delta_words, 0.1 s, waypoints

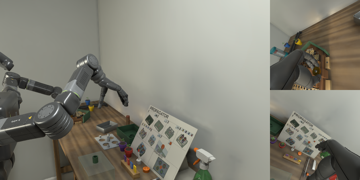R -108 330 1022, 0 100 0, 93 0 37, 96, tips 15 -12 123, 21 106 124, 4 106 125, -13 107 122, -28 104 102. L -502 629 1704, -1 100 -1, -55 -1 -83, 19, tips 16 -30 124, 24 -64 125, 6 -63 125, -10 -41 58, -21 -40 52. Base. Camera 713, 0 25 97, 100 1 0

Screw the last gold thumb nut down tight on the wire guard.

R right 0 tipaway 0t500500500 L away 1 cw 17 close 15t499483495i499509497m500508497r500500499l501500500 B500500500
